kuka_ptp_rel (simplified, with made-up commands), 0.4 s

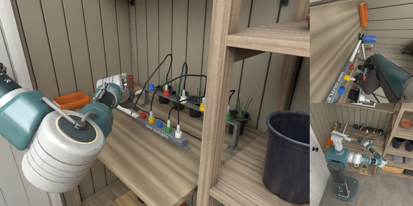R joints 32 54 -55 115 41 -32 -43, 537 -99 113, 74 -4 -67, 7 100 1, 0, tips 19 37 106, 19 56 108, 7 46 62, -10 43 56, -22 42 51. Torso joints 749. Base. Camera 113 -748 480, 57 71 -41, 78 -63 -2

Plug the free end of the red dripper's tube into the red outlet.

PTP_REL {A1 -12.99, A2 -19.61, A3 11.57, A4 -7.52, A5 -38.61, A6 2.67, A7 5.65}
SET_thumb({thumb_x -0.8, thumb_y -0.2, thumb_z 1.5})
